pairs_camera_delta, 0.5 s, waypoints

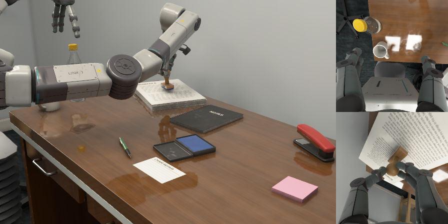R -3 -159 1611, -8 75 66, -43 57 -70, 21, tips 0 -20 145, 12 17 146, -12 19 146. L -342 -275 1420, 1 94 33, 61 26 -75, 126, tips 0 75 145, 12 -74 147, -12 -74 147. Camera 495, -1 -94 -33

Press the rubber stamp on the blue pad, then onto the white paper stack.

R: position x=+0 y=+20 z=+6 grip=-16 thumb thumb_x=+0 thumb_y=+16 thumb_z=-7 index index_x=+0 index_y=-13 index_z=-5 middle middle_x=+0 middle_y=-15 middle_z=-6 | L: position x=+0 y=+0 z=+0
